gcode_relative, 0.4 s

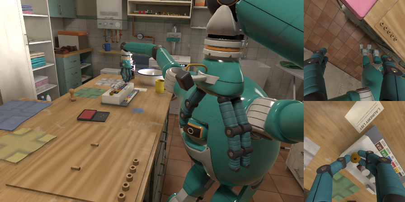R 124 -815 86, 0 1 -100, -25 97 1, 15, tips 0 -17 145, 12 16 146, -12 16 146. L 369 295 292, 0 0 -100, 0 -100 0, 126, tips 0 75 145, 12 -74 147, -12 -74 147. Base. Camera 616 531 485, -44 -82 -36, -89 45 5

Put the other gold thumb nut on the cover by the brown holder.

T1 G91 G1 X0.1 Y-0.5 Z-2.0 A0.0 B0.0 C0.0 S0.6
